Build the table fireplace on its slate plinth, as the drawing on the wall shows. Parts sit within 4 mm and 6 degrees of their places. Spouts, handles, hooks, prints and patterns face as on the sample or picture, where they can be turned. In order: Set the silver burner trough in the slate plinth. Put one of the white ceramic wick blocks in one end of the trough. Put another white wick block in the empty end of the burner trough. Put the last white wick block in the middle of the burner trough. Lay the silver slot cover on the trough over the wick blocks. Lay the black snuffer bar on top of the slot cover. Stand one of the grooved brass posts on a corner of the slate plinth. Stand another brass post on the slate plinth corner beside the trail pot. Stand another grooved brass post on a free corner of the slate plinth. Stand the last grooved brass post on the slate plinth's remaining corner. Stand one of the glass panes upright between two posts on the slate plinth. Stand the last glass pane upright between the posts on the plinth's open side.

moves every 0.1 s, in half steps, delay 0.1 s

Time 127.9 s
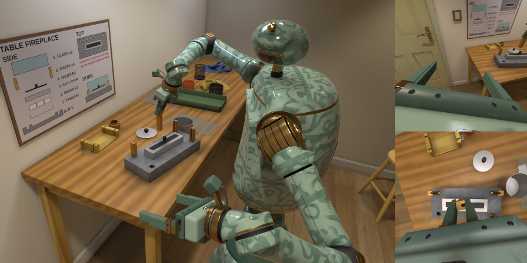C530 R466634517467593516543500590018e516572576 L487613366418525551557529577110e592639352

R495498395500518500500
R492498397499518502500
R492498397499516502500
R495514412500512500500
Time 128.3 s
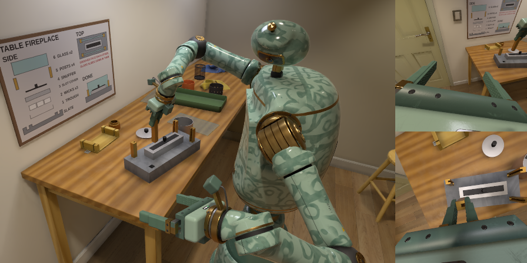C530 R464634490470593521556500583018e502571547 L487613365418525551557529577110e592639352

R497540439500508500500
R499558470499504502500
R499564491497502501500
R502558501
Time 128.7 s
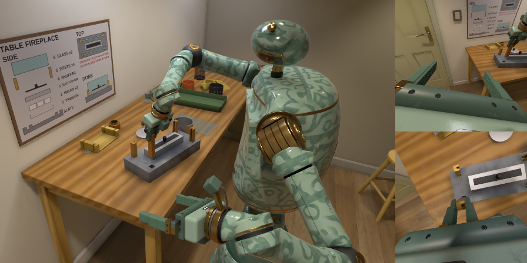C530 R464644481471593522560500580018e498577538 L487613365418525551557529577110e592639352

R501544503
R501526503
R502510501
R502500501
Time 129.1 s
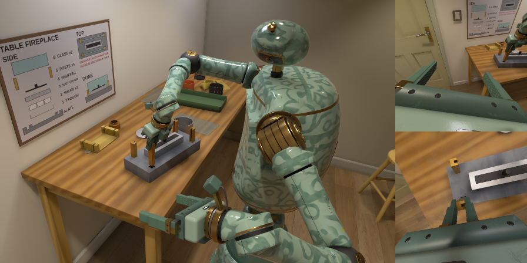C530 R464653482471593522560500580018e497584538 L487613365418525551557529577110e592639352

hold
hold
R499504502
R499508502
R499506502
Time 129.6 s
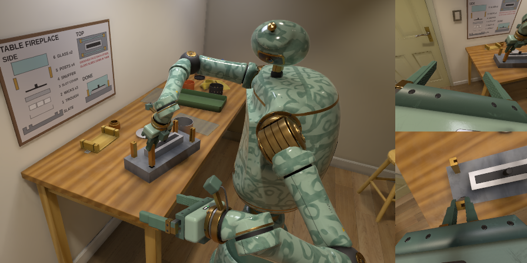C530 R463654482471593522560500580018e497584538 L487613365418525551557529577110e591639352

R500502500
R502502501
R502504501
R502506501
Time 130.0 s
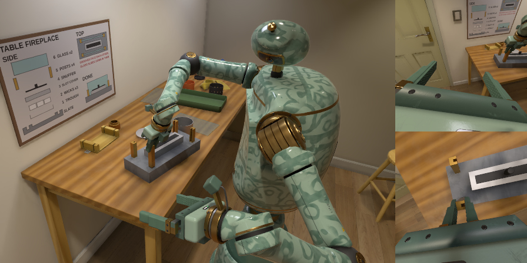C530 R463655482471593522560500580018e497585538 L487613365418525551557529577110e591639352

R500508500
R500512500
R502518501
R502522501
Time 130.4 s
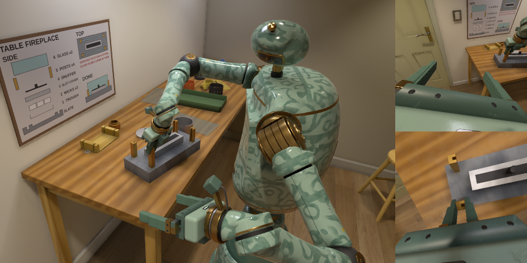C530 R463658482471593522560500580018e497586537 L487613365418525551557529577110e591639352

R500522500
R502516501
R502506501
R500500500
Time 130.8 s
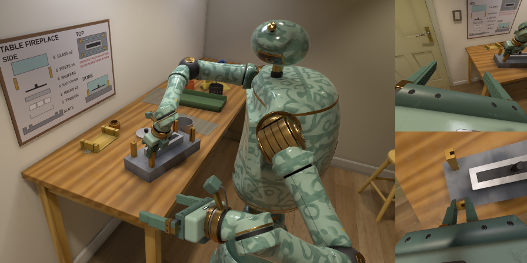C530 R463662482471593522560500580018e497590537 L487613365418525551557529577110e591639352

hold
hold
R502500501500500500518
hold
hold
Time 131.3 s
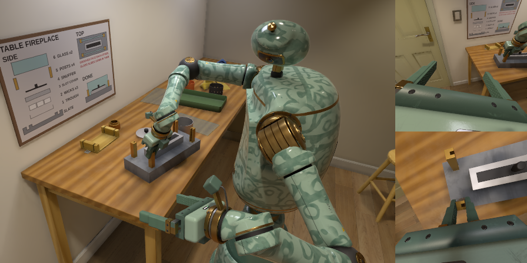C530 R463662482471593522560500580036e497590537 L487613365418525551557529577110e591639352

R500500500
R500498500
R500486500
R502470501
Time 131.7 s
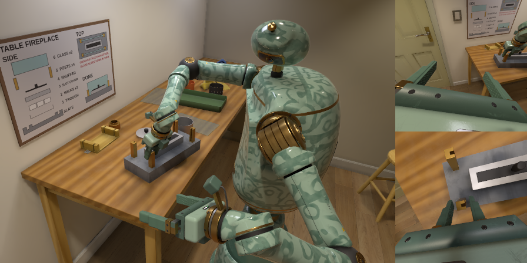C530 R463661482471593522560500580036e497589537 L487613365418525551557529577110e591639352

R502448501
R502432501
R500432500
R501444498
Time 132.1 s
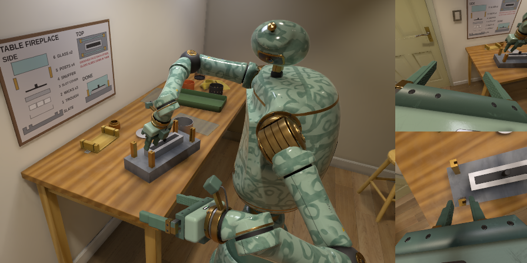C530 R463650482471593522560500580036e497583538 L487613365418525551557529577110e591639352

R500478500
R499512502
R499516502
R502506501
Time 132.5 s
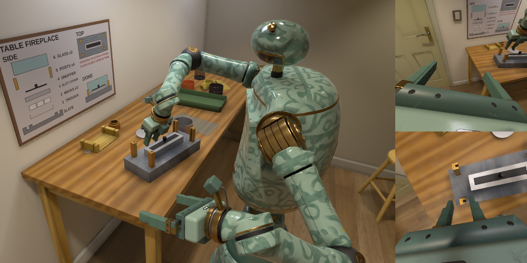C530 R463647482471593522560500580036e498580538 L487613365418525551557529577110e591639352

hold
hold
R500500500
B500501494
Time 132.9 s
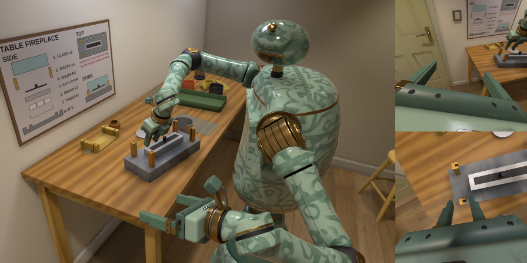C530 R463647482471593522560500580036e498580538 L487613365418525551557529577110e591639352

B500502483
B499503471
B499504460
B499505450
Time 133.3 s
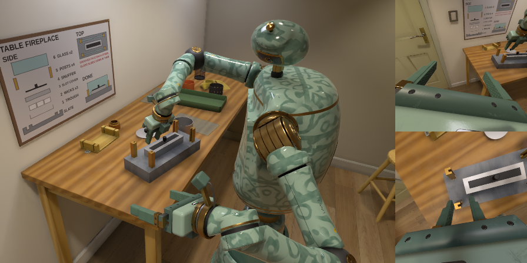C530 R465648490473593524567500575036e504580544 L479613372422525558563529572110e582639350

B499505441
B499506434
B499507429
B499508426
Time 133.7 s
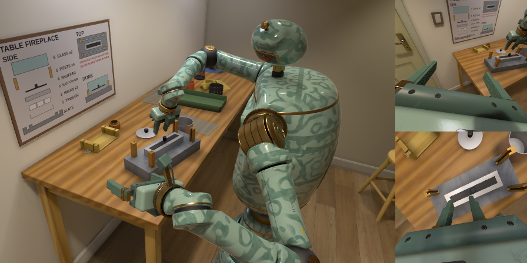C530 R471648508477593528578500562036e516580552 L465613389434525570575529560110e566639350

B499508424
B499507424
B500507427
B500507432
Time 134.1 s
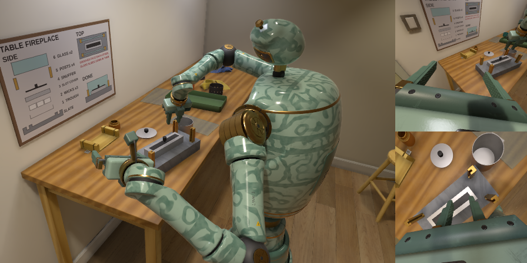C530 R483648530484593533591500542036e537580562 L450613415452525584586529541110e539639354

B499506438
B499505446
R503498499502500501500 B499504455
B499503466
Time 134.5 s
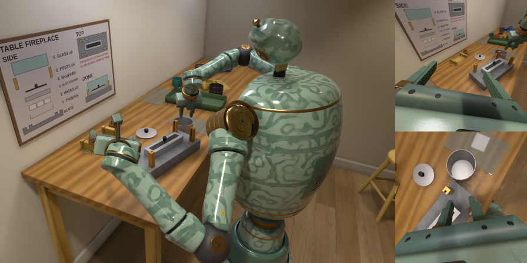C530 R496647544491593535597500525036e556580567 L443613438468525591592529525110e518639362

B500503477
B500502489
hold
hold
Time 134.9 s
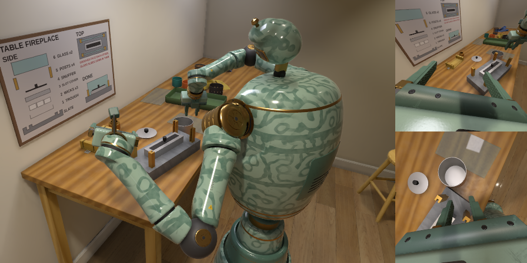C530 R501648548493593536598500520036e564580567 L441613446473525593594529519110e510639366

hold
hold
R500498517500492500540
R499496538500482500540
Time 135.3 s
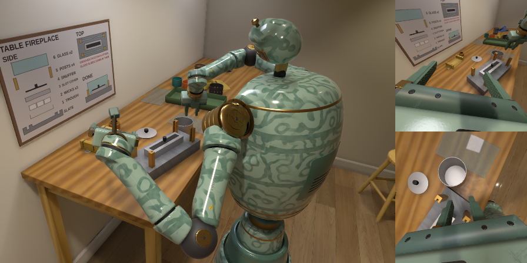C530 R501647548492593536598500521036e564580567 L441613445473525593594529519110e510639366

R500496558500474500540
R500496568500468500518
R498496572500466500500
R498498574500464500500
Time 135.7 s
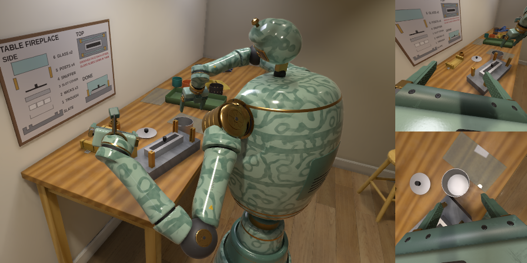C530 R501647562485593534591500541090e571580573 L441613445473525593594529519110e510639366

R498500574500464500500
R500500575501466503500
R500504575501466503500
R498510572500466500500
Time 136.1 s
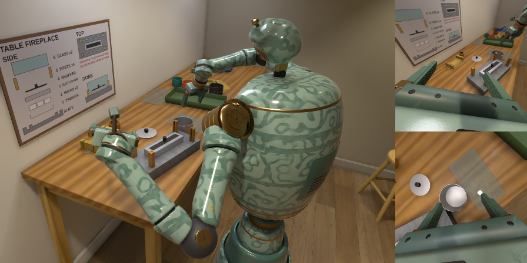C530 R500647578476593529577500564090e581582579 L441613445473525593594529519110e510639366

R498520568500466500500
R499530564500464500500
R500542558502464501500
R499552549502466501500
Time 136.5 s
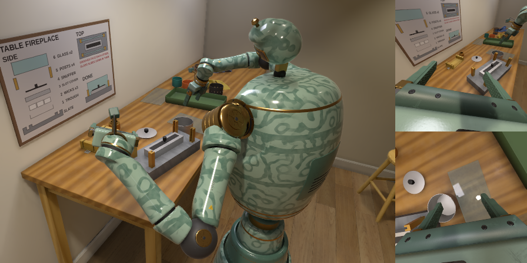C530 R500653593470593521557500582090e587587582 L441613445473525593594529519110e510639366

R499562536500466500500
R500566528499464502500
R500570517501464503500
R500570511502466501500
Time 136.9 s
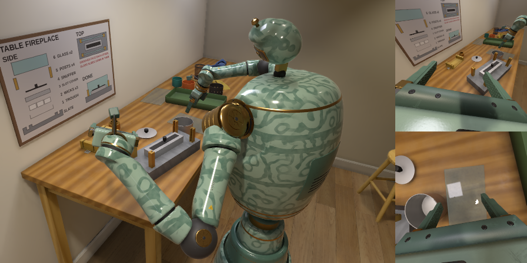C530 R500669601464593511530500596090e588600583 L441613445473525593594529519110e510639366

R500562504500470500500
R500550500500476500500
R500540500502486501500
R500528500
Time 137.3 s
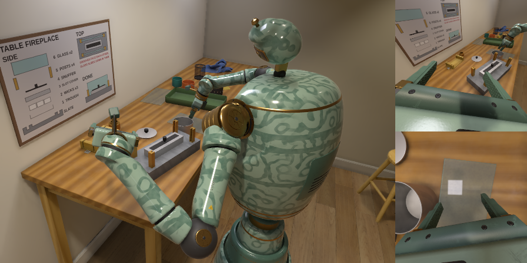C530 R500681602463593505512500599090e586608581 L441613445473525593594529519110e510639366

R501514498
hold
R500500500
hold
hold
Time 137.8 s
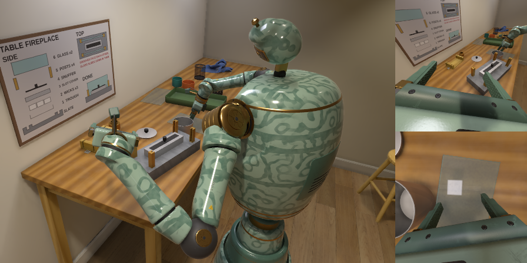C530 R499683602463593505512500599090e586609581 L441613445473525593594529519110e510639366

R504510501
R505518504498500499500
R503520503
R502516501
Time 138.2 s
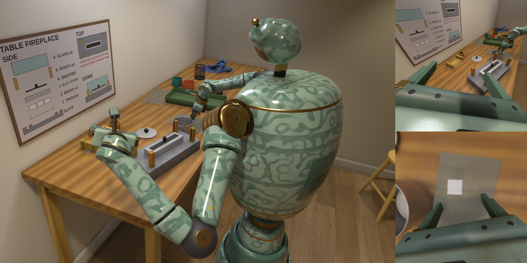C530 R500686603463593504512500599090e585611580 L441613445473525593594529519110e510639366

R510510497500502500500
R520510497500504500500
R533510498498508499500
R542510497498510499500
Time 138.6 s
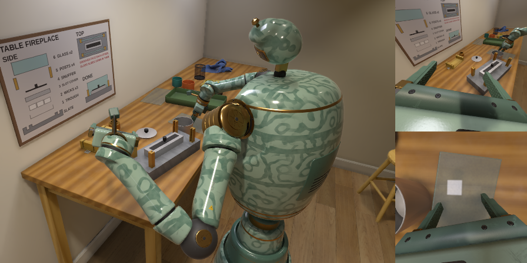C530 R502686602462592505514500599090e588611581 L441613445473525593594529519110e510639366

R545510494498510499500
R548510492499512497500
R548510492499512497500
R548510492498512499500
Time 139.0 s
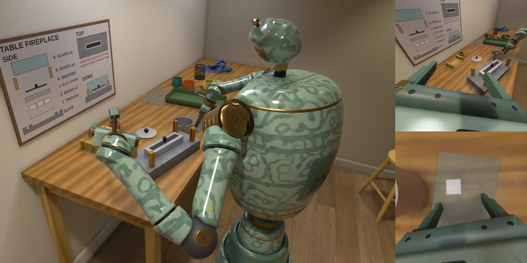C530 R512686601463592509523500597090e597609584 L441613445473525593594529519110e510639366

R547510490498512499500
R547510488499510497500
R547510488499510497500
R547510488499512497500
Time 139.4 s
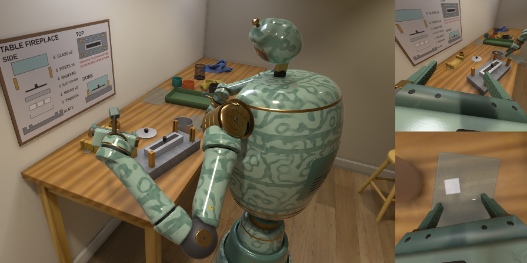C530 R522686599464592512532500595090e609607586 L441613445473525593594529519110e510639366

R548510486499512497500
R546510485499512497500
R544510485499512497500
R542510486498510499500e530494501
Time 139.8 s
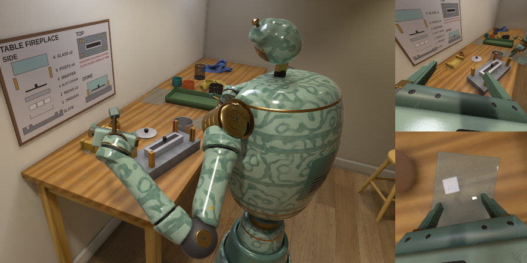C530 R532686596465592516540500592090e617607587 L441613445473525593594529519110e510639366

R534510489498508499500e523494500
R525510490499506497500e513502499
hold
R508508497
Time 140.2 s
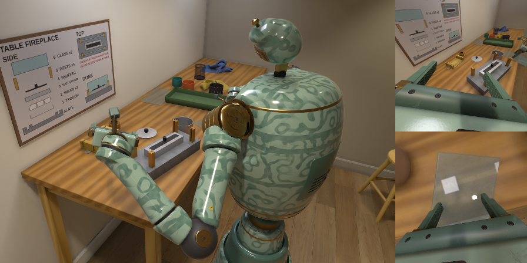C530 R536686594466592517544500590090e621606587 L441613445473525593594529519110e510639366

hold
hold
R503488499498502499500
R501470498495502502500
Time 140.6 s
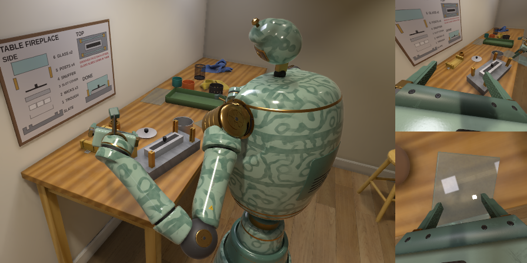C530 R537686594466593517544500590090e621606587 L441613445473525593594529519110e510639366

R501462498486502508500
R508468497479504511500
R515472499473508515500
R521476501468510516500
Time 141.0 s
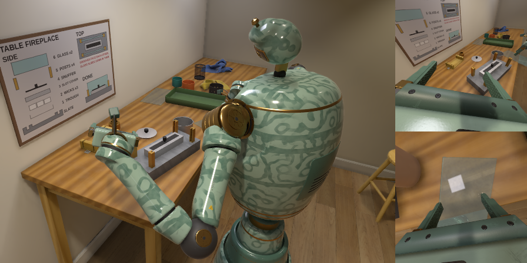C530 R539678594459591504547517587090e629603586 L441613445473525593594529519110e510639366

R527482502468508518500
R531488503468508518500
R533492504468510518500
R531494503469510520500
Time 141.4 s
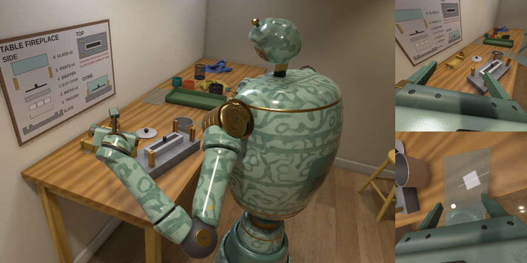C530 R545675594447584486549544576090e640605583 L441613445473525593594529519110e510639366

R530494505471508521500
R532496506469508520500
R530498505468510522500
R530500505470510523500
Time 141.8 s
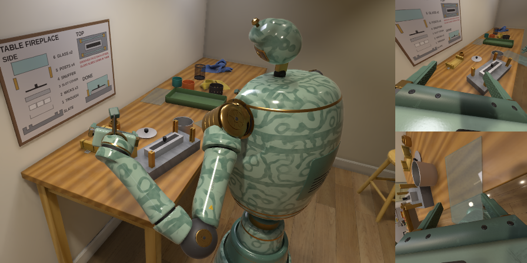C530 R552674596433569473544567559090e648608579 L441613445473525593594529519110e510639366

R530504505472508524500
R528506504472508524500
R526510505472508524500
R523514507472510524500
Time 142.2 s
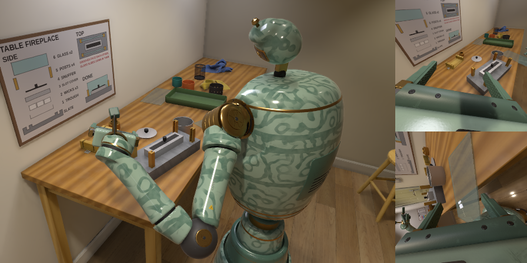C530 R558675597421551465535583543090e651612577 L441613445473525593594529519110e510639366

R519518505472510524500
R516520504474508524500
R512524502474508524500
R509526504473510526500
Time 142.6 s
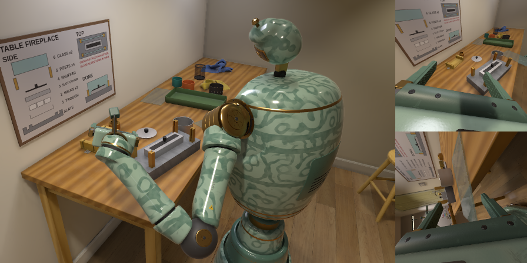C530 R562680598411525463519596519090e648622575 L441613445473525593594529519110e510639366

R506528502476510525500
R504526501478508524500
R502522501483506517500
R500518500489504511500
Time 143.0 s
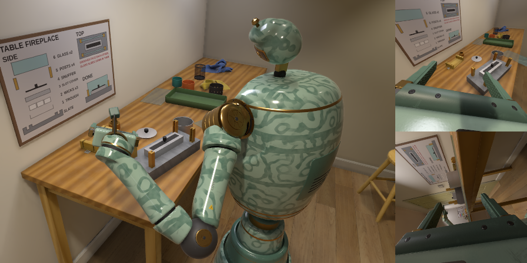C530 R563686599406503466502600502090e640634572 L441613445473525593594529519110e510639366

R500510500495502507500
hold
hold
hold
R486500486501500498460
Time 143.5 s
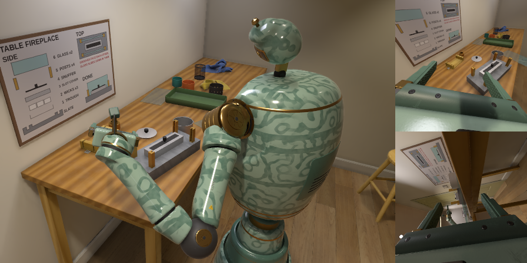C530 R563687599406499467499600500090e638637571 L441613445473525593594529519110e510639366

R470500472501500498460e509490504
R461500462500500500460
R456500458500500500476
R462498464
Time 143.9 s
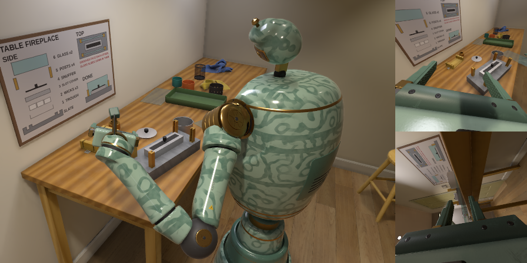C530 R556687592406500467499600500026e640636571 L441613445473525593594529519110e510639366

R473498475
R486500486
hold
hold
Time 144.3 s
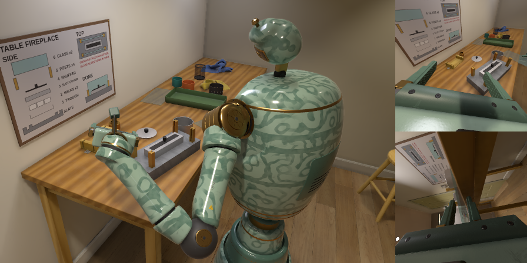C530 R551687588406500467500600500026e640636571 L441613445473525593594529519110e510639366

hold
R502500501500500500474
hold
hold
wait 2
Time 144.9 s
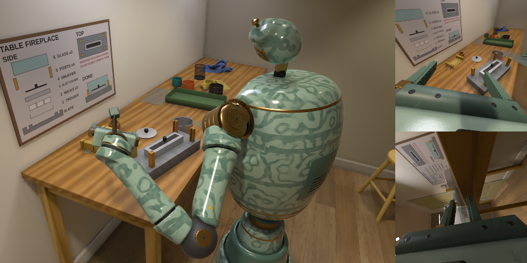C530 R551687588406500467500600500005e640636571 L441613445473525593594529519110e510639366

hold
hold
hold
R502488501507500494500
R505470504517500483500
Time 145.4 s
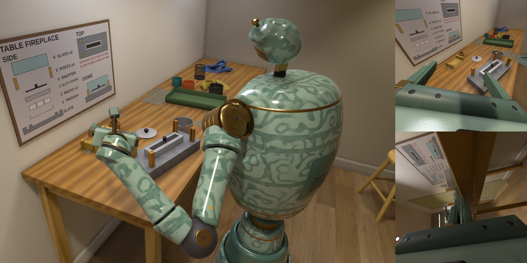C530 R551687588406500467499600501004e640636571 L441613445473525593594529519110e510639366

R509460505524500477500
R507458505526500476500
R505458504526498476500
R504460501526498478500
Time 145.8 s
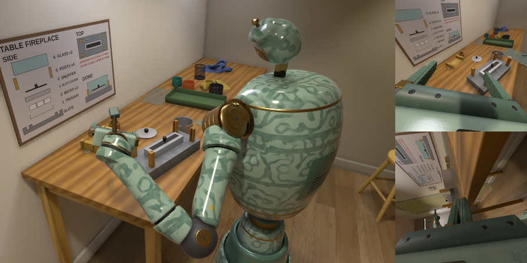C530 R552681589407522469518597517004e649623573 L441613446473525593594529519110e510639366

R501462498526498478500
R499462497524500477500
R494460498524500477500
R490458498526498478500
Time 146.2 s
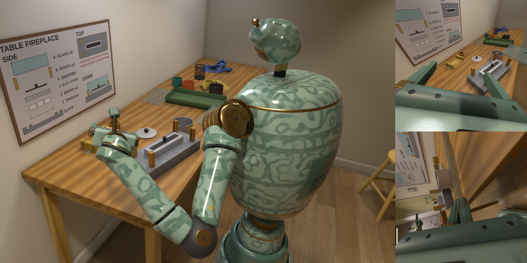C530 R553673589415546475537586535004e655611575 L441613445473525593594529519110e510639366

R483458500526498478500
R477458500526500478500
R470456499526500478500
R468456501526500478500
